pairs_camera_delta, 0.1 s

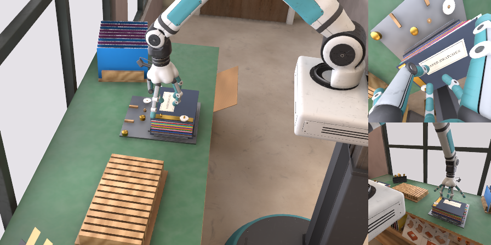R -64 -83 1675, 8 79 61, 100 -5 -6, 45, tips 0 -14 146, 112 -36 129, 22 31 147, -23 31 146, -112 -36 130. Base. Camera 1076, 6 -79 -61

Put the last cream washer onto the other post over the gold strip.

position x=-33 y=-20 z=+35 rotation rx=-0.1 ry=+1.1 rz=+0.7 grip=+1 thumb thumb_x=+0 thumb_y=+0 thumb_z=+0 index index_x=+0 index_y=+0 index_z=+1 middle middle_x=+0 middle_y=+0 middle_z=+1 ring ring_x=-1 ring_y=+1 ring_z=+1 little little_x=+1 little_y=+1 little_z=+1 | base forward=+0 left=+0 turn_left=+0.0
